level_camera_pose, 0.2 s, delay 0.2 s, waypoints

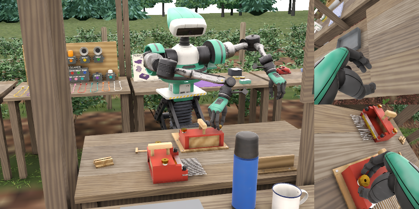R 293 564 1543, 0 100 0, -71 0 -70, 28, tips 14 25 124, 24 68 126, 6 68 125, -10 43 56, -22 42 51. L 663 497 1821, 1 100 1, -44 0 90, 32, tips 15 -23 124, 24 -70 126, 6 -70 125, -10 -40 66, -21 -39 59. Base. Camera 1505, -1 28 96, 100 3 0
R573641636500600500429500430028t500500500i500500500m500500500r500500500l500500500 L666624705501600501456500590032t500500500i500500500m500500500r500500500l500500500 B500500500

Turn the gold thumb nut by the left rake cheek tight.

R573641636500600500473500404029i500501500m500501500r500498502l501499502 Lt500501500i500499499m500499500
